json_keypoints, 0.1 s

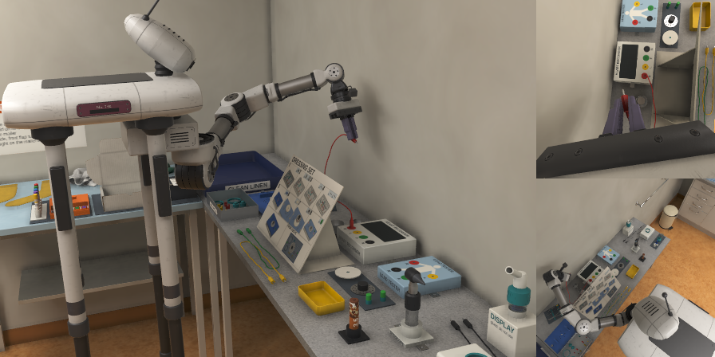R 806 69 350, 12 -39 -91, -95 -30 0, 11. Base. Camera -110 -1786 836, 30 91 -29, 95 -32 -3
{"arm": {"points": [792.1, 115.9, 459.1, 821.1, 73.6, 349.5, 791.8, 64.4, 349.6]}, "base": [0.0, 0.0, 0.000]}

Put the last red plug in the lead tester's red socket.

{"arm": {"points": [803.6, 49.8, 461.5, 820.1, 16.0, 347.0, 800.0, 12.3, 347.1]}, "base": [-0.1, 0.0, 0.000]}
